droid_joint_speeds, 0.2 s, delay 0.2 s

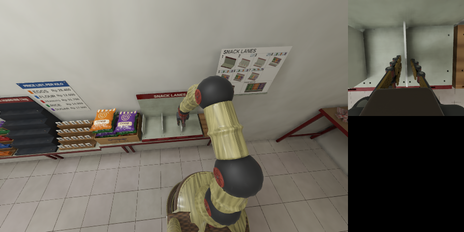R joints -7 17 37 96 -7 15 13, 615 66 937, 25 0 -97, 0 -100 0, 29. Torso joints 306. Base. Head -6 53. Camera 53 185 1790, 60 -6 -80, -10 -100 0

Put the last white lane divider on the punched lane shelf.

[0.00, 0.00, 0.00, 0.00, 0.01, 0.00, -0.01, 0.78, 0.000, 0.000, 0.000, 0.00, 0.00, 0.00]
